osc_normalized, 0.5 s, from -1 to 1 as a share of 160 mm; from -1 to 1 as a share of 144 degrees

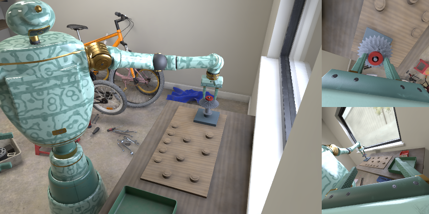R 401 -153 351, 7 99 -7, 98 -9 -19, 110. L 156 796 164, -1 -2 -100, -57 -82 2, 50. Base. Camera 1153 25 919, -75 35 -56, 43 90 0

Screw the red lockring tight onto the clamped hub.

[0.000, 0.000, 0.000, 0.000, 0.000, 0.000, -1.00, 0.002, 0.003, -0.002, -0.003, -0.001, 0.159, 0.49, 0.000, 0.000, 0.000]
